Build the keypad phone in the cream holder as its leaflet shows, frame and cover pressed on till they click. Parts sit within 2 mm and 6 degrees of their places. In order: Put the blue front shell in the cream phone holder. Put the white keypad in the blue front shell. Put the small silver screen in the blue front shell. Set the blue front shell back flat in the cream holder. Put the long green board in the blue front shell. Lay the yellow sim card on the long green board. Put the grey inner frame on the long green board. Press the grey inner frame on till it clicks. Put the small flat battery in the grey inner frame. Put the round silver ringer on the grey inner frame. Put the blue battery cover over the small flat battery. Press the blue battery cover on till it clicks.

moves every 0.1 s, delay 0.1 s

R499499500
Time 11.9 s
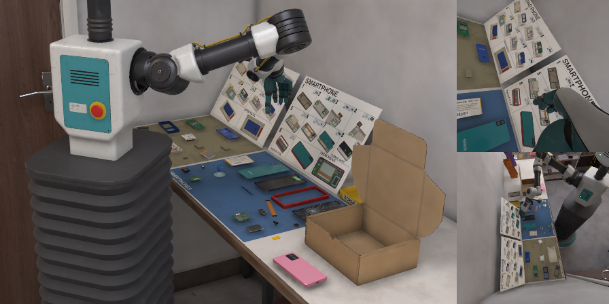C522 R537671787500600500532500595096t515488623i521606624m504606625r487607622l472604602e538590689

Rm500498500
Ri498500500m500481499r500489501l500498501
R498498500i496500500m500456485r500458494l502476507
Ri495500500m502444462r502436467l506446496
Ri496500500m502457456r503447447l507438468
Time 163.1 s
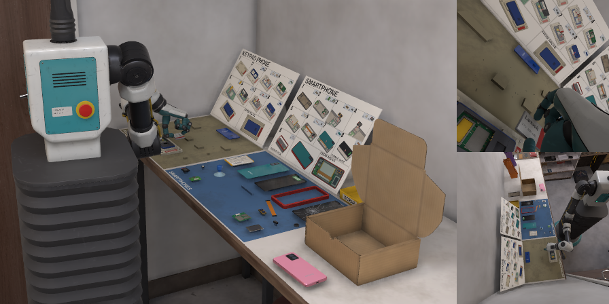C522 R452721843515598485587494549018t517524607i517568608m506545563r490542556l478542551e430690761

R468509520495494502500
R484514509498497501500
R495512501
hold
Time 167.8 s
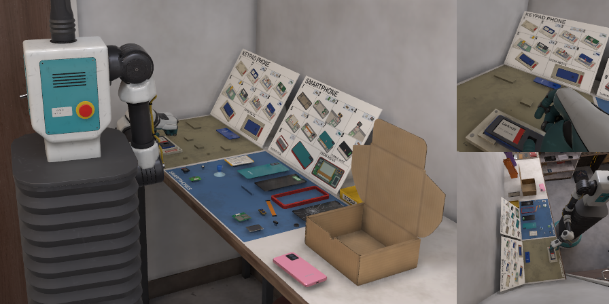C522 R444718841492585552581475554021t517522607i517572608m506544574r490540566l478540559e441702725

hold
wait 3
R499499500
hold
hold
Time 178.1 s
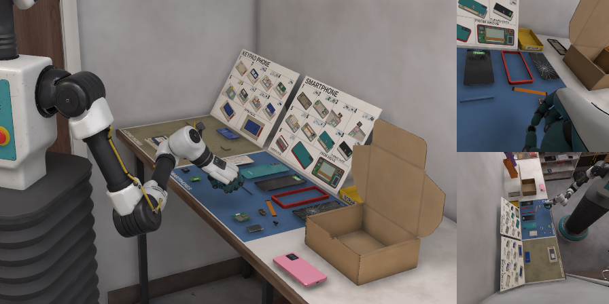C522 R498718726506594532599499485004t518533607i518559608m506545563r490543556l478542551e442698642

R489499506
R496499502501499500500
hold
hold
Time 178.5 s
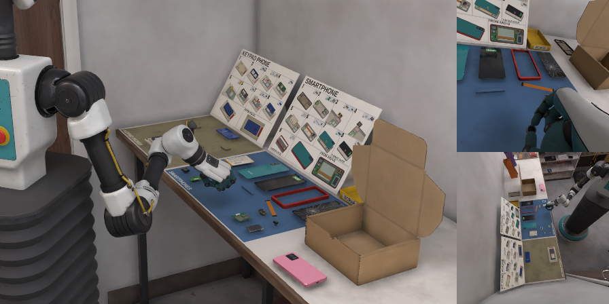C522 R496718727504594533599500488004t518533607i518559608m506545563r490543556l478542551e439699643

Rt500505498i501494497
B504499507
B512497519
B521495533
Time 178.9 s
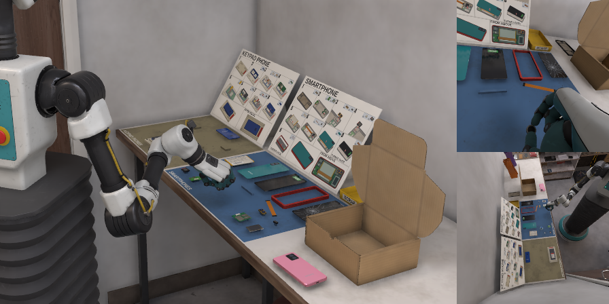C522 R494717731504594534600500490004t518533607i518558608m506545563r490543556l478542551e441699647

R502501504499500500500 B529493545
B536492556
B541491565
B545491571
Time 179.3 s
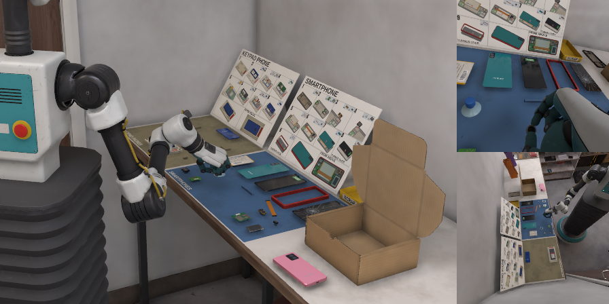C522 R489718764498594533600500506004t517533607i518558608m506545563r490543556l478542551e449699672

B548491576
B549491577
R498499501 B547491575
B544491571
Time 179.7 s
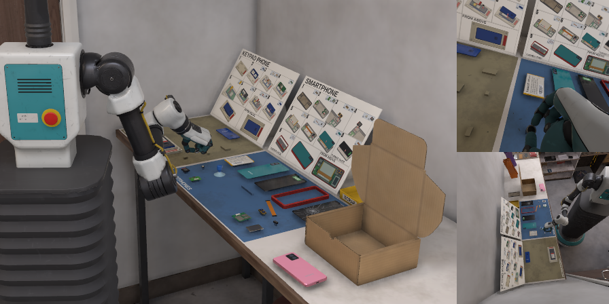C522 R470718807491594532596500528004t517533607i518558608m506545563r490543556l478542551e452699708

B540491563
B534492554
B527494543
B519496530
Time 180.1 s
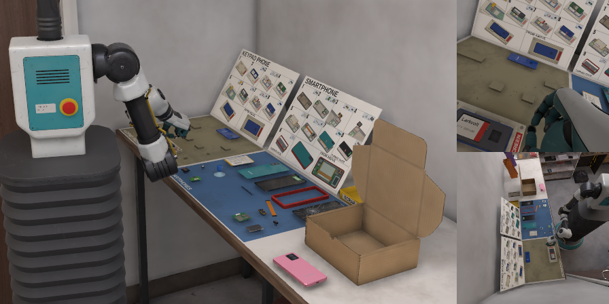C522 R451718836486594530590500544004t517533607i518558608m506545563r490543556l478542551e449699734

B510498516
hold
hold
hold
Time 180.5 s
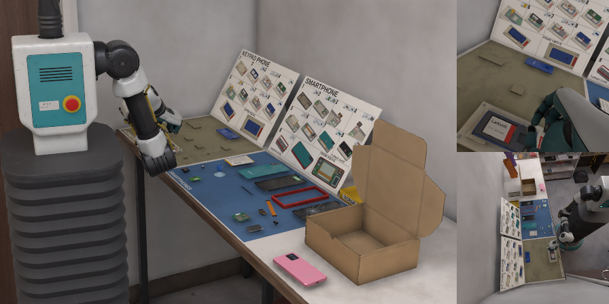C522 R447718839485594530589500546004t517533607i518558608m506545563r490543556l478542551e449699738

hold
hold
hold
hold
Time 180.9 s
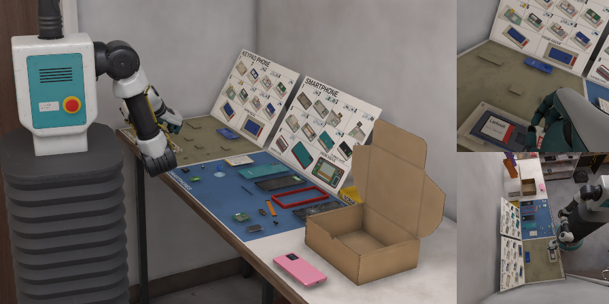C522 R448718840485594530589500546004t517533607i518558608m506545563r490543556l478542551e449699739

hold
R496506501
R494514503500499500500
R494520503
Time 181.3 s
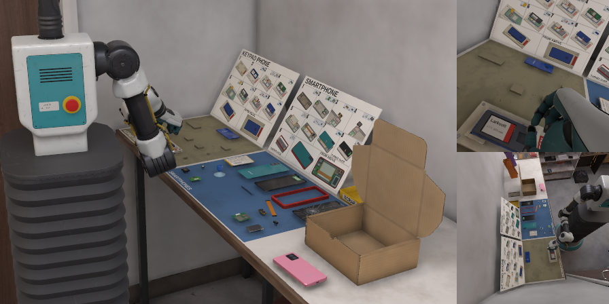C522 R446722840485594529588500547004t517533607i518558608m506545563r490543556l478542551e447699738

R497519502
R499513500
hold
hold
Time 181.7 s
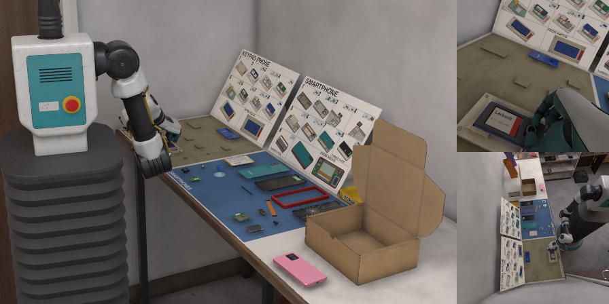C522 R446726841485594529588500547004t517533607i518558608m506545563r490543556l478542551e445700737

R499499499
hold
hold
hold
R499499500
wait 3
R499500500501500500500
R499502501502500501500
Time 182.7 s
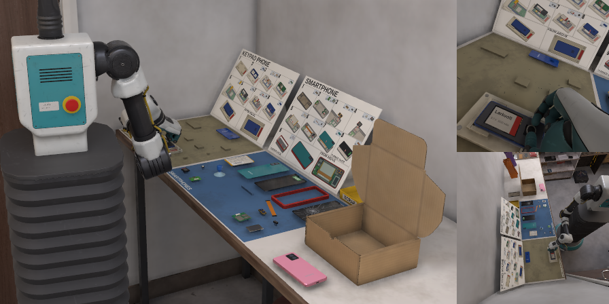C522 R446727841484594530588499547004t517533607i518558608m506545563r490543556l478542551e445700737

R499504500
R499503500
R499501500
hold
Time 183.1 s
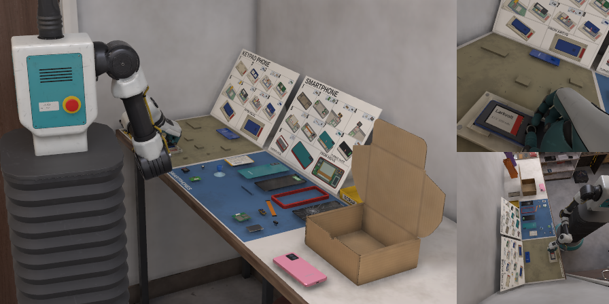C522 R446728841484594531588500547004t517533607i518558608m506545563r490543556l478542551e445700736

hold
Rt500502499i501497499
Rt500500501i500499500
Rt500498500i500502500
Rt500497501i499503500
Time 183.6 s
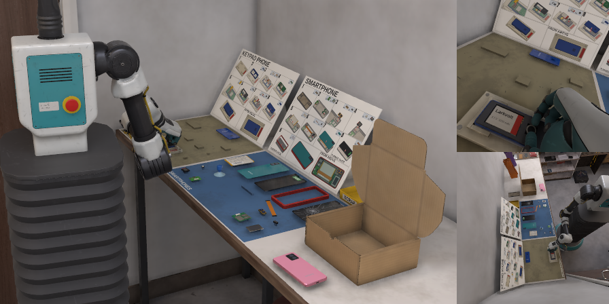C522 R446728841484594531588500547004t517532607i518558608m506545563r490543556l478542551e445700736

Rt500497500
hold
R499495497502500499500
R500487492504499497500
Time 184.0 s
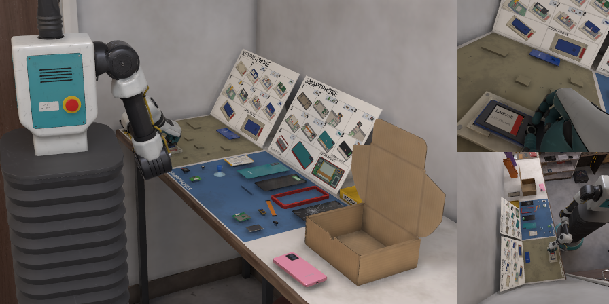C522 R446728841484594531588500547008t517530607i518561608m506545563r490543556l478542551e445700736

R500482486508499494500t500502499i500501499m500499504r500499504l500499503
R501480479512499491500m500498507
R501482476515499491500m500499509r500498507l501498506
R501484477514499491500l501499503
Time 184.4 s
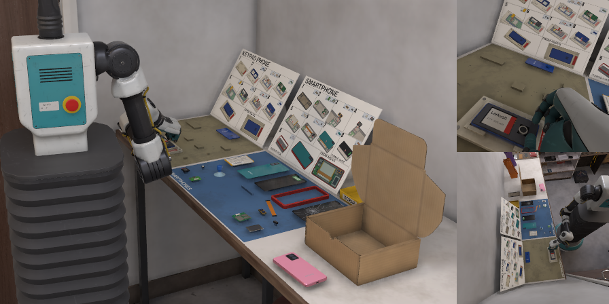C522 R447721834492589544587484547006t518531606i518562608m506543569r490542560l478540554e446700724

R500488484510499494500m500501504r500500504
R499494493505500497500m500500502r500500502l500500502
R499497499502500499500m500500502r500500502
R499499501
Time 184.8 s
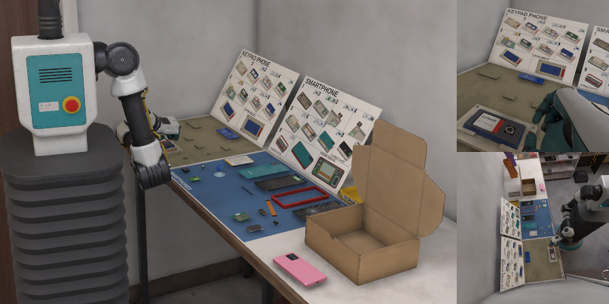C522 R447718831497585552585475546006t518532606i518562608m506543573r490541564l478540557e446700718

Rr500500502l500500502
Ri500500501r500499501
Rt512506502i499506505m499502504r500500502
Rt534522500i497531511m498511532r500498515l501498505
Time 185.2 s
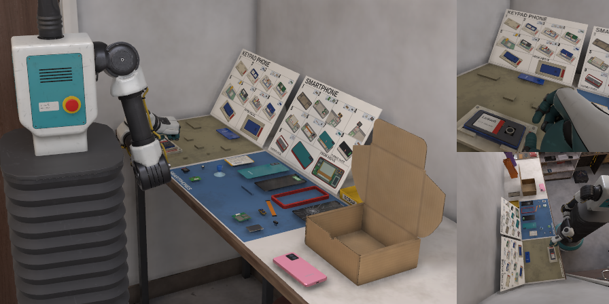C522 R447718831497585553585475546006t519532607i518564609m506543575r490540566l478540559e446700717

Rt545539489i504565500m496554551r496523547l497506528
Rt536552475i506567488m497598531r493574549l487541544
Rt510553467i508549479m500599497r492604515l479577525
Rt493539473i507521485l482576499
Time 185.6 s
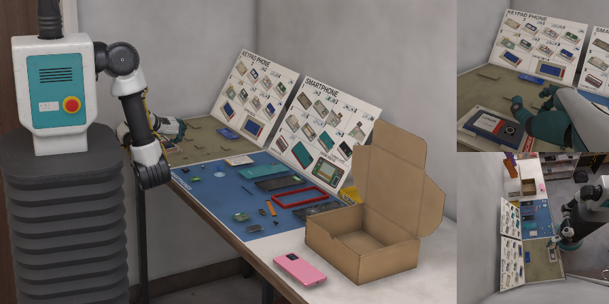C522 R448718831497585552585475546035t568583588i522635605m503631620r483604621l463573605e446700718

Rt489521484i504504497m502512492r500531486l494539490
Rt494505497i499488511m500494505r501504497l500509494
Rt497486509i492460526m499456520r501478513l501493505
Rt491470515i492429526m500414501r504429510l507462512
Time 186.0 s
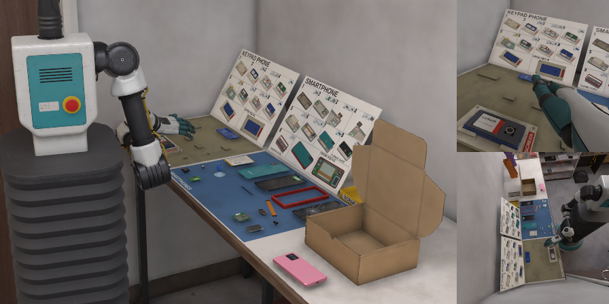C522 R448718831497585553585475546016t557601576i522628612m504637616r483634607l459614593e446700717

Rt478457511i495423514m502407466r506406476l516430492
Rt469455498i499442501m503438453r506426451l516434468
Rm502479466r503469452l507460460
Rt485482495i500491498l505490472
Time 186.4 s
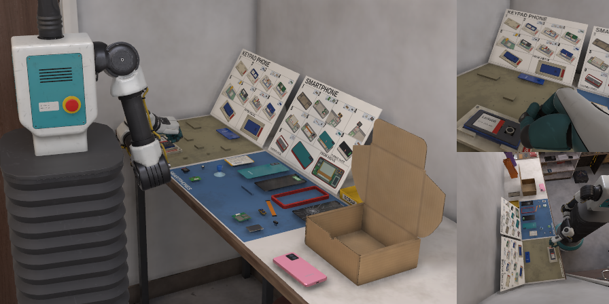C522 R447718831497585553585475546000t528548583i517550625m506544580r490540570l475539568e446700717

Rt492493497i500497499m500499494r500500493l504499489
R499499501500499499500m500500495l502500495
R498500504500496494500t498498499
R497501507500493489500t499499499
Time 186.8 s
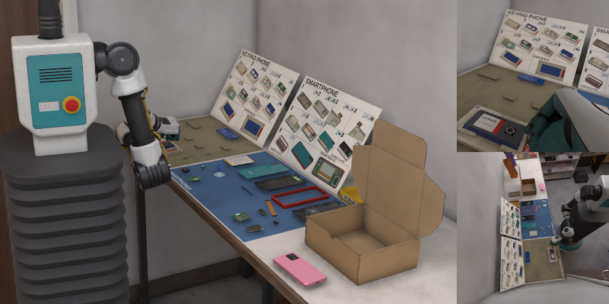C522 R448718831498585552584473547000t522545581i517548625m506543575r490540566l478538560e446700718

R495502510500491485500
R495503511500489483500
R495503512500489482500
R496503512500488482500
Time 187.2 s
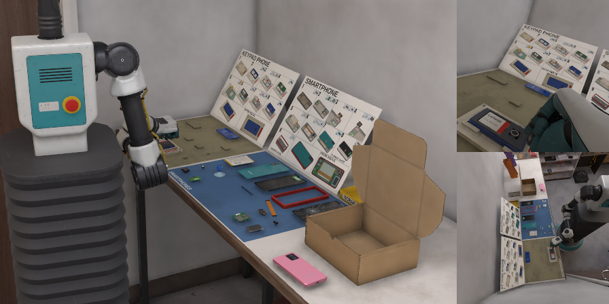C522 R446720835510584553569456558000t521544580i517548624m506543575r490540566l478538560e444701718

R496503511500489482500
R496504510500489483500
R496507508500492488500
R498510505500495493500
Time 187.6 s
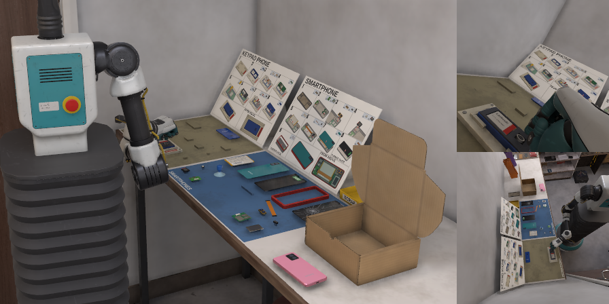C522 R446722840521581555548443566000t521544580i517548624m506543575r490540566l478538560e444701720

R499509502
R499506500
hold
hold
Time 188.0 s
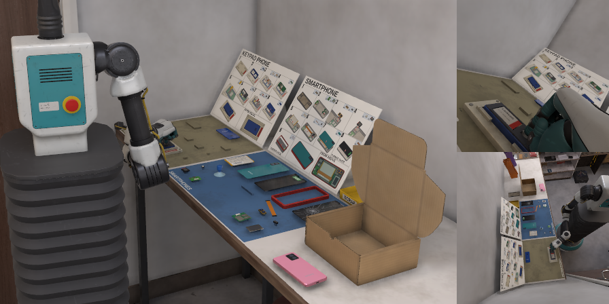C522 R446725840521580555547442567000t521544580i517548625m506543575r490540566l478538560e445700720

R500500500
R501500500
R502500501
R502499501
hold
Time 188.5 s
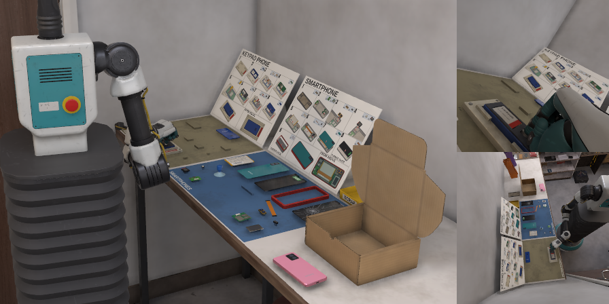C522 R446725840521580555547442567000t521544580i517548625m506543575r490540566l478538560e446700720

R500499500
hold
hold
R499491498500502503500
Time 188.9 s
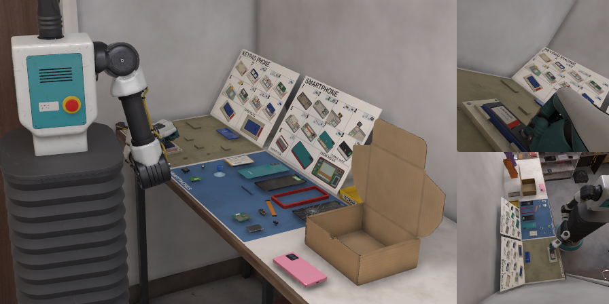C522 R447725840521581555547442567000t521544580i517548625m506543575r490540566l478538560e446700720

R500484496500504506500
R500483493500507511500
R501487491500509514500
R501490489500511517500
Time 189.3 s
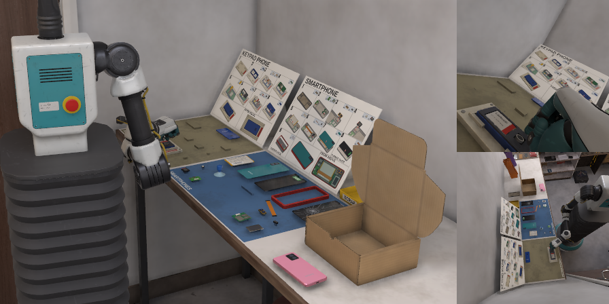C522 R447720838516583554557447563000t521544580i517548624m506543575r490540566l478538560e445700719

R501490489500511517500
R501491489500511517500
R501491489500511517500
R501492490500510515500
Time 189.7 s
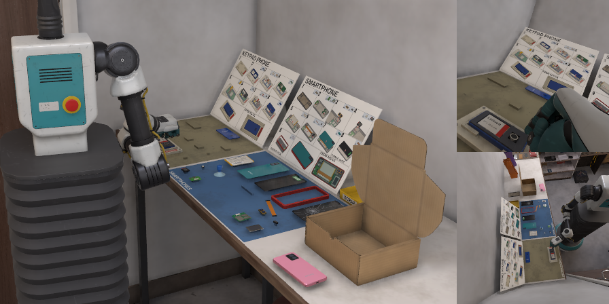C522 R447717834504585553576463554000t521544580i517548624m506543575r490540566l478538560e446700718

R501493492500508512500
R500495495500505507500
hold
hold
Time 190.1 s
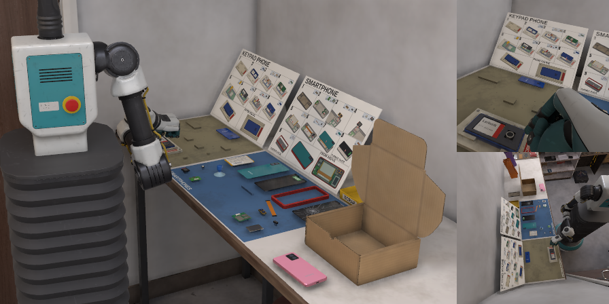C522 R448715831497585553585475546000t521544580i517548624m506543575r490540566l478538560e447700718

R499499500
hold
R498501502500498497500
R495503505500495492500
R493505507500492487500
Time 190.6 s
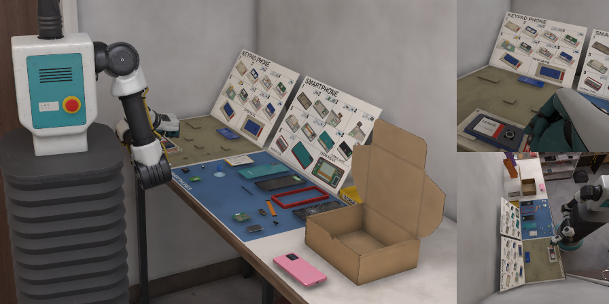C522 R447716831498585552584473547000t521544580i517548624m506543575r490540566l478538560e446700718

R491506508500490483500
R491507509500489482500
R490508509500488482500
R491507509500488482500
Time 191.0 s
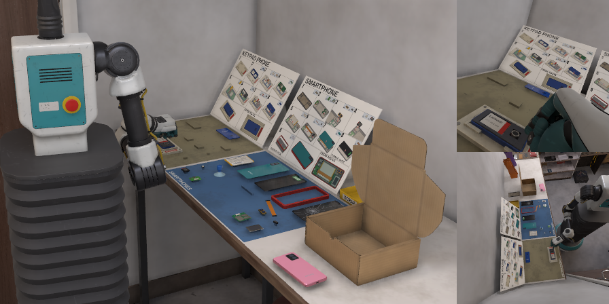C522 R444719835511584553566454559000t521544580i517548624m506543575r490540566l478538560e442701718

R491508509500488482500
R493509507500491486500
R495512504500494491500
R497510502
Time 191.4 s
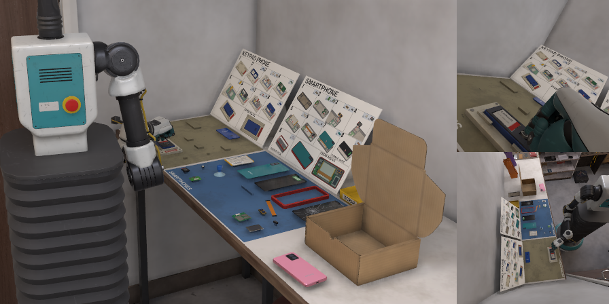C522 R442722838520581555549443566000t521544580i517548624m506543575r490540566l478538560e441701718

R500506502
R502501502
hold
R502498501
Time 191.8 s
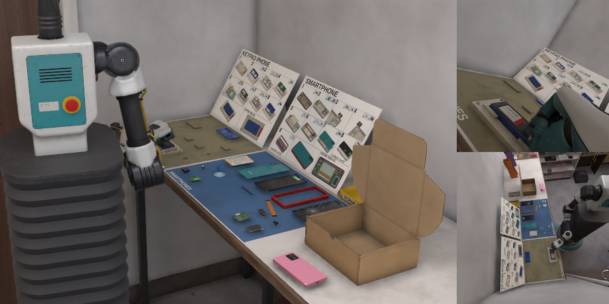C522 R443725838521581555547442566000t521544580i517548624m506543575r490540566l478538560e442701718

R502498501
R502499501500500499500
hold
hold
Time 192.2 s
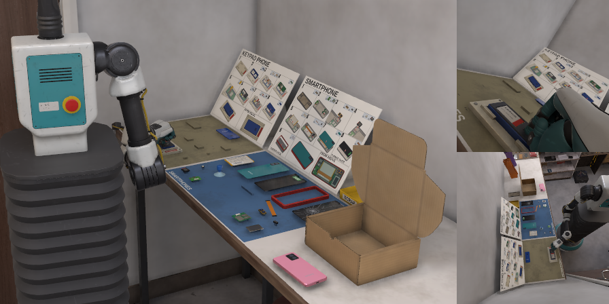C522 R444725839521581555547442566000t521544580i517547624m506543575r490540566l478538560e443701719

hold
R498491499500501502500
R498485497500502504500
R500483494500505509500
